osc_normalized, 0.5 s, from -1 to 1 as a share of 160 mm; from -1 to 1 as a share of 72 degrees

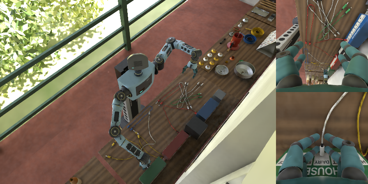R 512 -416 844, 0 0 -100, 0 100 0, 9, tips 19 -13 131, 19 13 131, -19 14 131, -19 -13 131. L 298 409 1136, 4 -26 -96, 99 17 0, 88, tips 19 52 131, 19 -52 131, -19 -52 131, -19 52 131. Base. Camera 775 -660 2594, -40 35 -85, 71 70 -5

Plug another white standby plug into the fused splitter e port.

[0.000, 0.000, 0.000, 0.000, 0.000, 0.000, 1.00, 0.000, 0.060, 0.001, 0.000, -0.055, 0.001, 0.000, 0.013, 0.002, 0.000, -0.014, 0.005, 0.000, 0.000, 0.000, 0.000, 0.000, 0.000, -0.58, 0.000, 0.000, 0.000, 0.000, 0.000, 0.000, 0.000, 0.000, 0.000, 0.000, 0.000, 0.000, 0.000, 0.000, 0.000]
